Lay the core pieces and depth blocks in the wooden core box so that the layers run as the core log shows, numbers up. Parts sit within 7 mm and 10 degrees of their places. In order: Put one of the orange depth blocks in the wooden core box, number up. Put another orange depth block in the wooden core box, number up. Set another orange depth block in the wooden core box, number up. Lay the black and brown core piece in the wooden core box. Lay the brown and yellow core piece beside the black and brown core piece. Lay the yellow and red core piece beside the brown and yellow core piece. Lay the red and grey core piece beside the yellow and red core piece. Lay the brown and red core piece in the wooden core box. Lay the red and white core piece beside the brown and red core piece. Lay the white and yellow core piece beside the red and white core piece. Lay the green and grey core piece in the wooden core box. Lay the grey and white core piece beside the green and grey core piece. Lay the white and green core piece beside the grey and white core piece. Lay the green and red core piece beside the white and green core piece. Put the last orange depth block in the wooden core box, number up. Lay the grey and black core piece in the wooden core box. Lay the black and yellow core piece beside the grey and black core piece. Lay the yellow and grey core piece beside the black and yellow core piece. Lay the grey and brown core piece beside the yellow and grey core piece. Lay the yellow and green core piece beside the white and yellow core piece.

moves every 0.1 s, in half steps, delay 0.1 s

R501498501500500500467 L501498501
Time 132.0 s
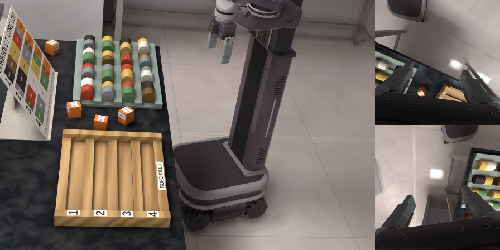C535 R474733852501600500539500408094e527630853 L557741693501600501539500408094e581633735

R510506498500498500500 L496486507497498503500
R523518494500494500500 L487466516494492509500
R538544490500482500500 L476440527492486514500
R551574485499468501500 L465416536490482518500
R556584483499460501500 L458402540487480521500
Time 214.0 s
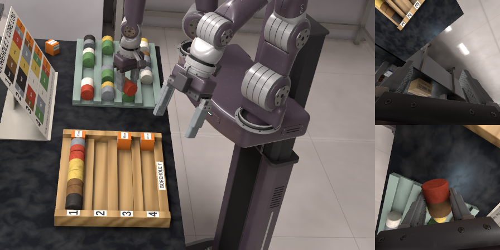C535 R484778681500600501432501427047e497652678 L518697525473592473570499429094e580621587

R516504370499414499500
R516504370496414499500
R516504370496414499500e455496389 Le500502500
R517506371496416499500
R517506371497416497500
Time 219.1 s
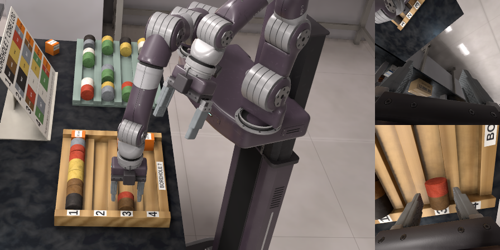C535 R494791565500600500599500511062e508676599 L518698525473592473570500429094e580621587

R468460601
R463482618
R462494625
R462498625
R462500625501498501500
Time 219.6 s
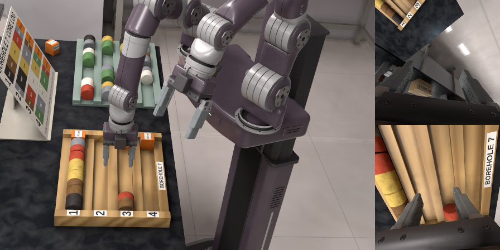C535 R484783593500600500599500511062e499660612 L518698525473592473570500429094e580621587

R463500626
R463500626
R463500626
R463500626
R459498625e459498602 Le500498500
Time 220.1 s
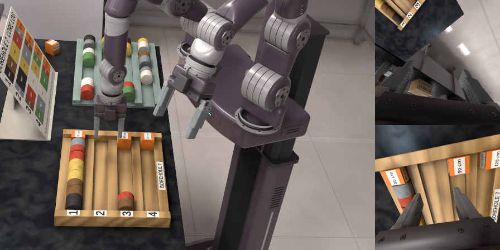C535 R474783627500600500599500512062e483657630 L518698525473592473570500429094e580621587

R456496622e473500611 Le500496500
R456494622e483500612 Le500496500
R456492622e484500610
R456494622e488502609
R457496623e494504606
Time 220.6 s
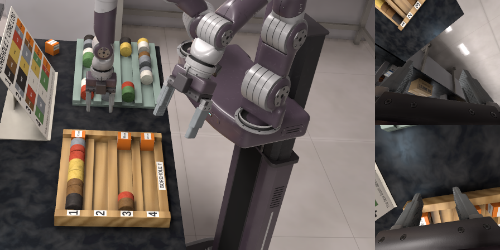C535 R463784660500600500599500512062e474657659 L518697525473592473570500429094e580621587

R460498626500500500500
R464500628
R464502625
R466504621
R470506602
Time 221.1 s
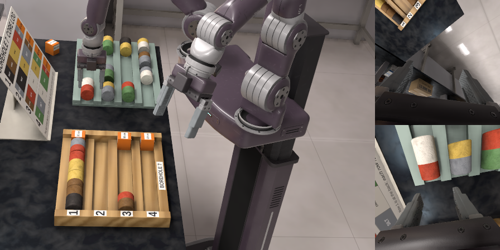C535 R451784693501600498599500512062e473659686 L517697525473592473570500429094e580621587

R481512571
R489512540
hold
hold
R503498500
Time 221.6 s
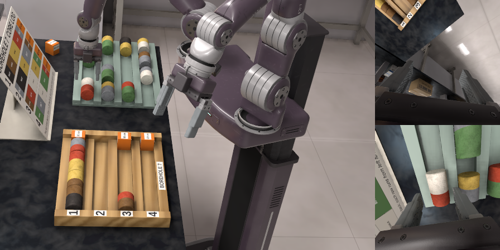C535 R447786706501600499599499512062e473665696 L517697526473592473570500429094e580621587

hold
hold
hold
R503498497
hold
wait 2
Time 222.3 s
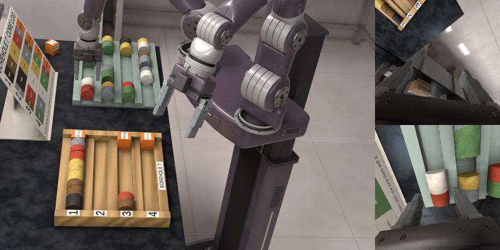C535 R447786706500600499599500512062e473664696 L517697525473592473570500429094e580621587

R504516499
R507534499501498499500
R504546499
R501550499500500500500
R501534499
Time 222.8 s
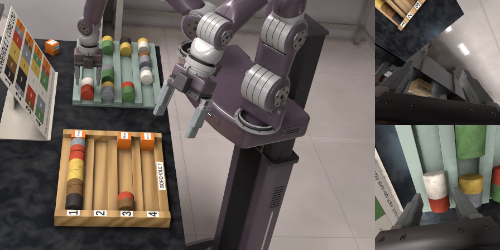C535 R448793706501600500599499513062e470670697 L517697525473592473570500429094e580621587

R504514499
hold
R503500500
hold
R501498499500500500472
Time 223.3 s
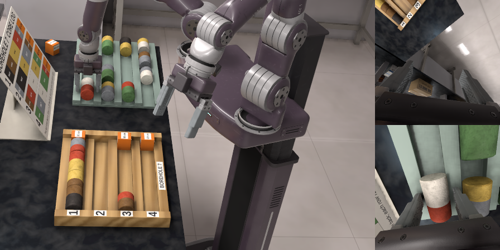C535 R448798706501600500599499512062e469675698 L517697525473592473570500429094e580621587

hold
hold
R503498500
hold
hold
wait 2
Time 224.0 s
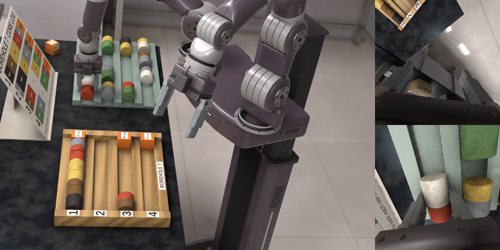C535 R448799706501600500599499512047e469675698 L517697525473592473570500429094e580621587

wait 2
R503478500
R503452497
R504424490
R513408476
R523424439
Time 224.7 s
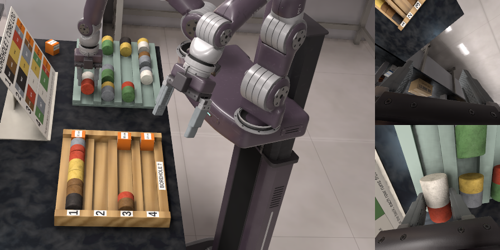C535 R448790705501600500599499512047e472667696 L517697526473592473570500429094e580621587

R534452402
R541476384
R543488379
R546496377
R546498377
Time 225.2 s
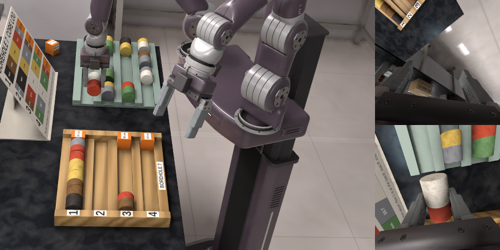C535 R457778680501600501599499512047e476653678 L517697525473592473570500429094e580621587

R546498377499502501500
R547496378
R546496377
R546498377
R546498377
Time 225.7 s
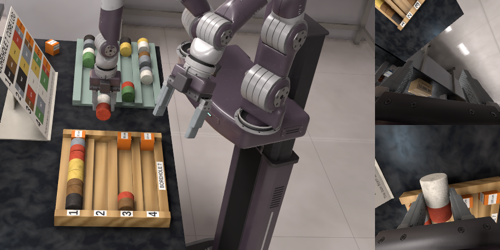C535 R469778647500600501599500511047e482652651 L517697525473592473570500429094e580621587

R546498377
R546498377
R547498378
R547498378
R547498378
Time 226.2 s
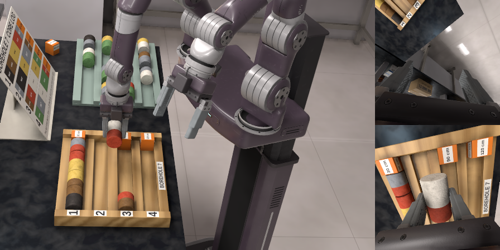C535 R481778614500600502599500511047e495653627 L517698525473592473570500429094e580621587

R546504379
R541510386
R532518419
R518522453
R508514480
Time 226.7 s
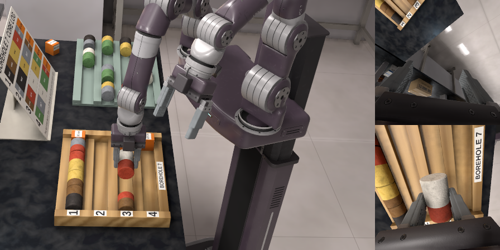C535 R492781585500600502599500511047e506661611 L518698525473592473570500429094e580621587

R503502494497502500500
R501496501
hold
hold
hold
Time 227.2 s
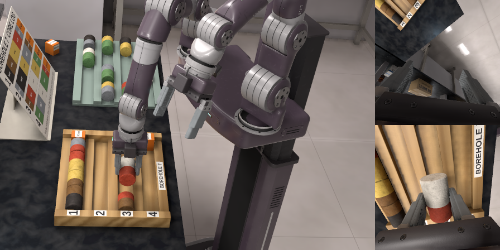C535 R493783582500600501599500510047e506663610 L518698525473592473570500429094e580621587

hold
hold
hold
R500510506500498500500
R499524507497498500500
R500538506
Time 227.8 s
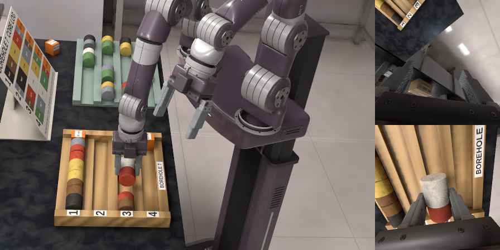C535 R493784582500600501599500511047e506664609 L518698525473592473570500429094e580621587

R500548503
R501546501
R501538501
R501524499
R501510496
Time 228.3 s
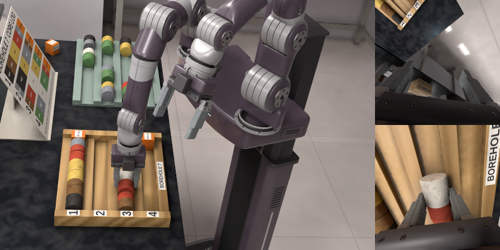C535 R492797582500600500599500511047e504674606 L518698525473592473570500429094e580621587

R503502497
hold
hold
hold
R501498501500500500514
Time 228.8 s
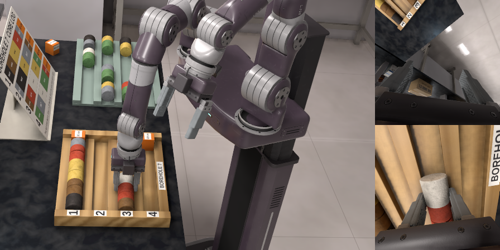C535 R493799582500600500599500511047e504676605 L518698525473592473570500429094e580621587

hold
hold
hold
R500488503
R500466503
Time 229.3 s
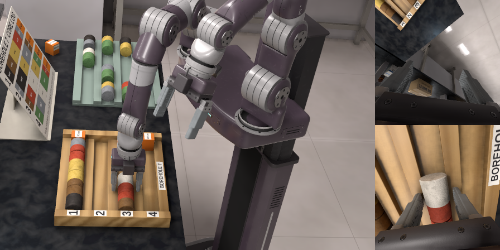C535 R493798582500600500599500511061e504676605 L518698525473592473570500429094e580621587

R502446518
R502432547
R501440582
R501466613
R501486630
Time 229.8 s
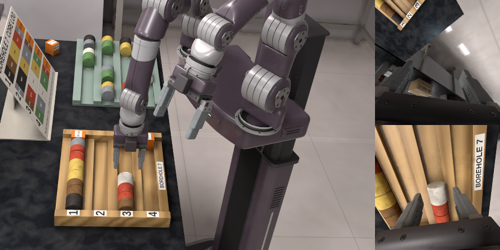C535 R492784594500600499599500511061e504662613 L518698525473592473570500429094e580621587

R501496636e458476546 Le500502500
R501500636e451486550
R501502636501504499500e447496563
R503502637501518499500e444500577
R503500637501534501500
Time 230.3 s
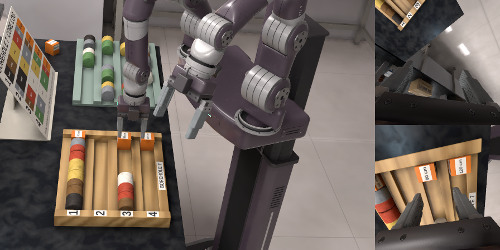C535 R492783630501600499600499508061e493656628 L518698525473592473570500429094e580622587

R503500637503552500500
R504500636503570500500
R504500633504578501500
R503500632506580500500
R504500630504580499500
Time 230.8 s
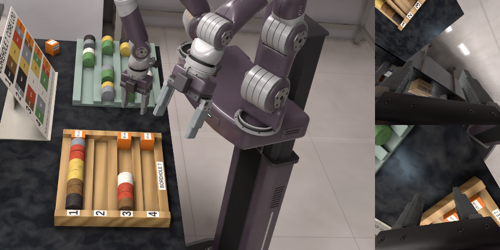C535 R492783666500600498588499452061e478657661 L517697525473592473570500429094e580622587

R505500631503580500500
R504500633503582500500
R504500633504582499500
R503500632504582499500
R503498632504582499500
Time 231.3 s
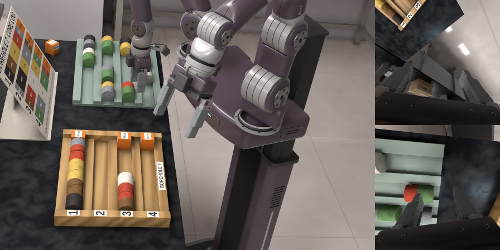C535 R492783701500600498530498405061e486656702 L518697526473592473570500429094e580622587

R503498632501584499500e550502574
R501500630501584499500
R501500630501582501500
R503500632501582501500
R504498633501582499500
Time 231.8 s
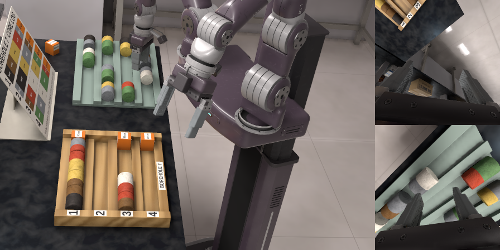C535 R492783737500600498454498411061e500657723 L518697526473592473570500429094e580621587

R504498633503582497500
R503498632503582497500
R503500632503580500500
R504502630503568500500
R503504629503552500500
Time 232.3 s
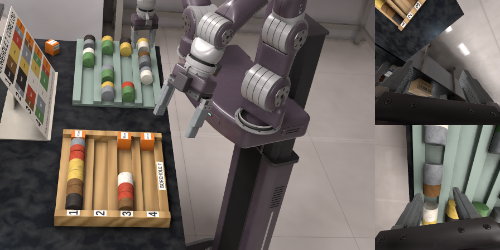C535 R492784774500600498405500467061e508668736 L518697526473592473570500429094e580621587

R502508609503534500500
R503514574503516500500
R503512540
R500506514
hold
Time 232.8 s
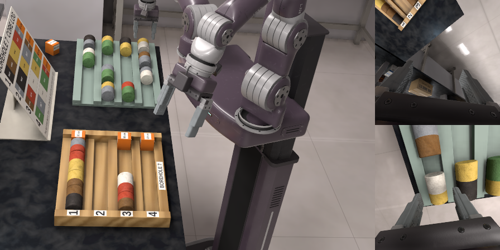C535 R492787795501600499401500488061e510685744 L518697526473592473570500429094e580621587

hold
hold
hold
hold
R500498497
hold
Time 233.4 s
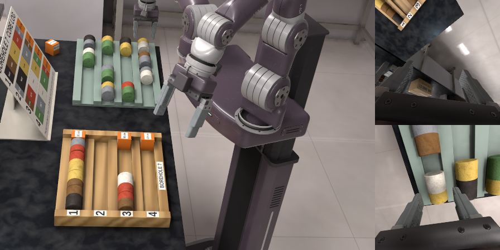C535 R492787795500600499401500488061e510686744 L518697526473592473570500429094e580621587

hold
R503516497500502500500
R504534496
R504548496499502501500
R503550497
R501534499
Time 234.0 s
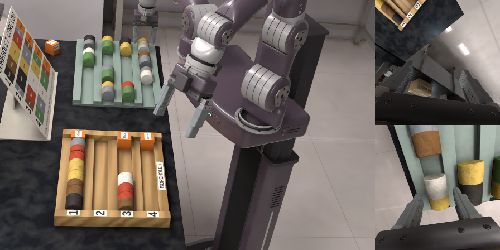C535 R492794794500600499401500489061e510691745 L518697526473592473570500429094e580621587

R500514497
R500502497
hold
hold
R500498500501500501472
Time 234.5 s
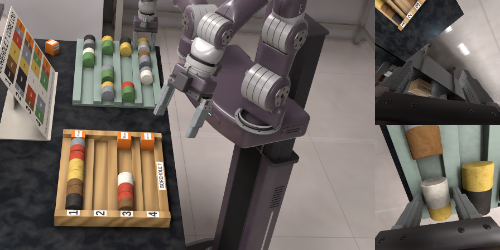C535 R492799794500600499401500489061e510696745 L518697526473592473570500429094e580621587

hold
hold
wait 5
R501498496
hold
hold
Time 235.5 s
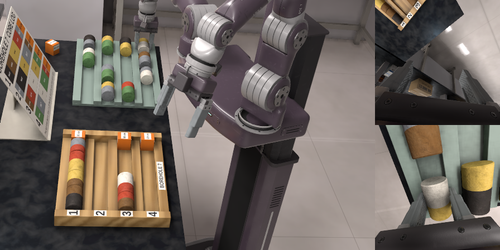C535 R492799795499600499401499489047e511695745 L518697526473592473570500429094e580621587

hold
R501476496
R501450496
R500420489
R498406470
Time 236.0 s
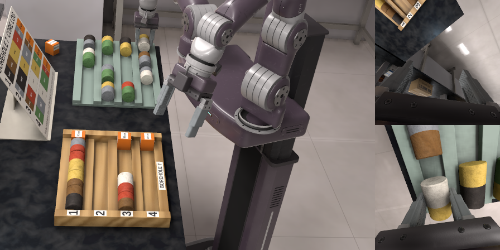C535 R493792794499600499401499489047e511690745 L518697526473592473570500429094e580621587

R498422431
R499450393499500499500
R497474374
R496490367
R497496366499500499500
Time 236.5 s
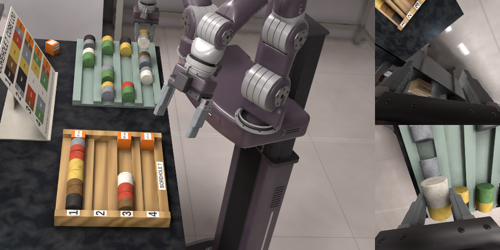C535 R492778770500600500401500489047e509665735 L518697526473592473570500429094e580621587

R497496366e473454456 Le500502500
R497498366499500499500
R499500367
R499498376
R499496384
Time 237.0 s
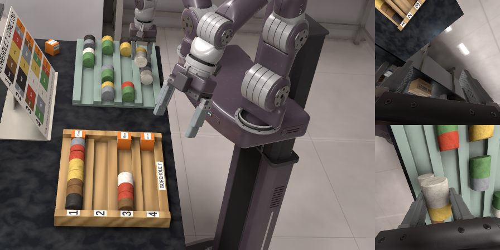C535 R492778734501600501401501489047e502653721 L518697526473592473570500429094e580621587

R499496381e484494422 Le500498500
R499498373e499500393 Le500498500
R499498364e506502383 Le500498500
R499498364e509502380 Le500496500
R499496367e514502380 Le499496499
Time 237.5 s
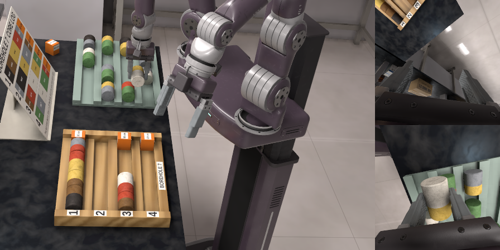C535 R492778700500600500401500489047e498651699 L518697525473592472570499429094e580621587

R497494368e519500381
R496494370e522500384
R493492370e529498388
R492490369e540498396
R495492366494500500500e539500406
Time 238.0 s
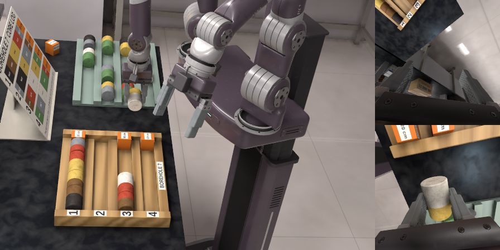C535 R492779665501600502401501489047e495651667 L517697525473592472570499429094e580621587

R496494364e535504411
R495492366e536502415 Le499496499
R492490366e542506426
R495492366
R500498366497500500500
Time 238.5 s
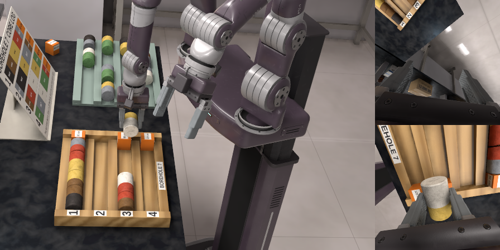C535 R491778629501600502401501489047e501652640 L517698525473592473570500429094e580620587

R500506368
R500514394
R499522429
R498518465
R500506489
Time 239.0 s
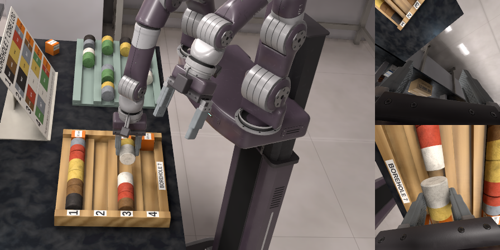C535 R491783602501600502401501489047e505660624 L518698525473592473570500429094e580620587

hold
hold
hold
hold
hold
R501498504
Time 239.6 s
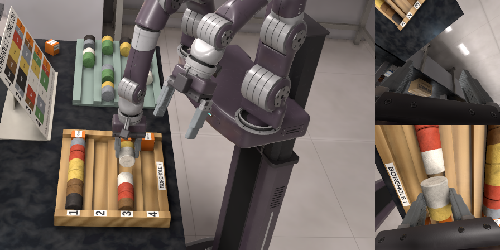C535 R491783601501600501401501489047e505661623 L518698525473592473570500429094e580620587

hold
hold
R500500503
R499510504
R497522506501500501500
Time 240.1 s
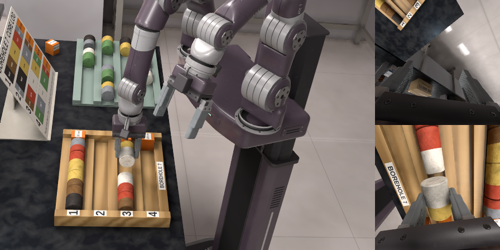C535 R491784602501600501401501489047e505661623 L518698525473592473570500429094e580620587

R499538504
R500550503
R500548503
R501540501
R503524497
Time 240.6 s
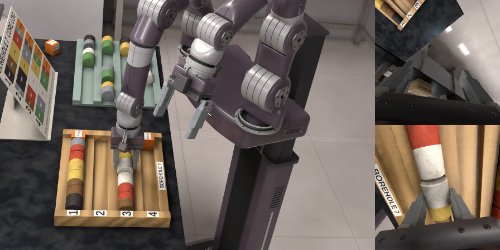C535 R490796602501600502401501489047e502671619 L518698525473592473570500429094e580621587

R503510494
R503502497
hold
hold
hold
R501500499500500500514
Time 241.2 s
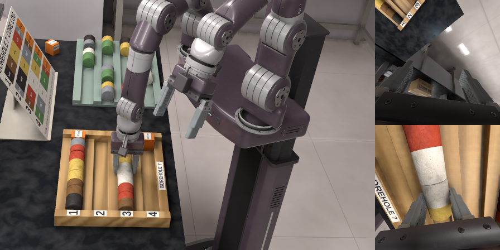C535 R490798601500600501401500489047e502674618 L518698525473592473570500429094e580620587

hold
hold
hold
R501488504
R501468504
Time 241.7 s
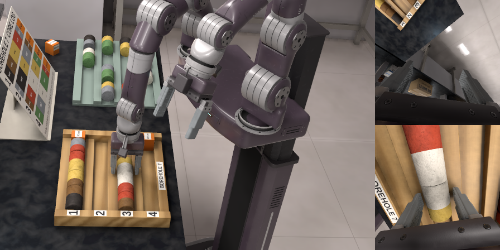C535 R491798601500600501401500489061e502674617 L518698525473592473570500429094e580621587

R499448516
R493434538
R488440569
R481462602
R477482620
